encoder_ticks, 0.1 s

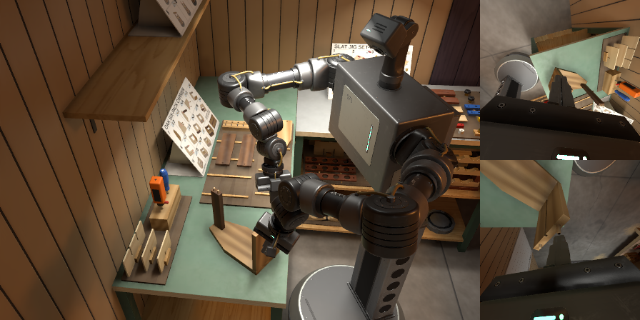R joints 87 10 -90 118 -71 -12 -68, 406 34 256, 6 37 -93, -99 13 -1, 0. L joints 115 41 -120 122 -54 0 30, 499 223 307, 20 -23 -95, 63 -72 31, 0. Torso joints 906. Base. Camera 745 919 1264, -19 -74 -65, -96 27 -3
3039,2163,1019,3389,1244,1908,1280,0,3357,2519,681,3434,1436,2052,2386,0,906,0,0,2048

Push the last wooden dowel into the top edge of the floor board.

3034,2163,1016,3386,1246,1904,1276,0,3357,2519,681,3434,1436,2052,2386,5,906,0,0,2048
